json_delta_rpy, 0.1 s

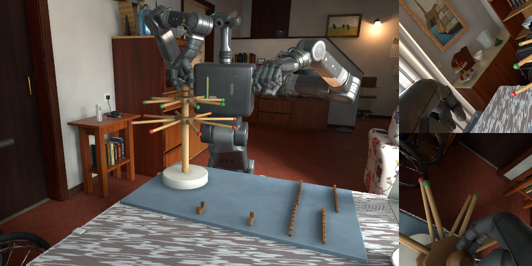R 422 -65 385, 7 24 -97, -27 -93 -25, 33, tips 15 22 125, 24 70 125, 6 70 125, -10 43 56, -22 42 51. L 522 220 383, 30 -30 -91, -64 64 -42, 7, tips 17 -31 106, 18 -63 108, 7 -43 74, -10 -40 66, -21 -39 60. Base. Camera 1423 279 476, -93 -27 -24, -28 96 1

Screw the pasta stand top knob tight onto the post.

{"right": {"position": {"x": -0.1, "y": 0.2, "z": -0.7}, "rotation": {"roll": 0.0, "pitch": 0.0, "yaw": 2.2}, "grip": 0.38, "thumb": {"thumb_x": -0.1, "thumb_y": -1.5, "thumb_z": 0.3}}}
